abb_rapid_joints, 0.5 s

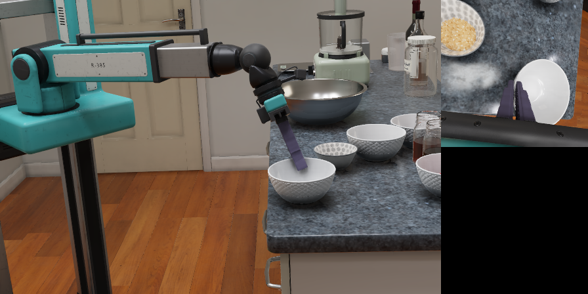R joints -23 92 124 -7 -67 -26, 761 270 61, 44 7 -89, 70 -65 29, 5. Torso joints 665. Camera 1770 -790 573, -74 60 -30, 65 76 -6
MoveAbsJ [-22.9,92.3,124.0,-6.6,-66.6,-25.8], vmax, fine, tool0;
g_MoveTo 5.4;
Set_torso [664.5];

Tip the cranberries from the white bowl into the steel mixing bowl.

MoveAbsJ [-23.3,92.0,123.0,-7.7,-66.1,-25.4], vmax, fine, tool0;
g_MoveTo 45.4;
